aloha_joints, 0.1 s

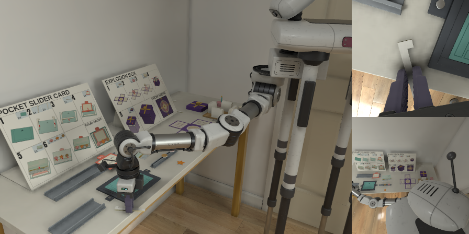R joints -72 81 69 41 112 97 26, 658 563 812, 1 0 -100, 16 -99 0, 9. Torso joints 566. Base. Camera 356 1325 1451, 19 -91 -38, -98 -21 1
[-1.261, 1.420, 1.196, 0.707, 1.955, 1.685, 0.450, 0.08, 0.566, 0.000, 0.000, 0.000]

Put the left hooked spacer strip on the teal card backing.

[-1.261, 1.441, 1.193, 0.710, 1.945, 1.704, 0.472, 0.06, 0.566, 0.000, 0.000, 0.000]
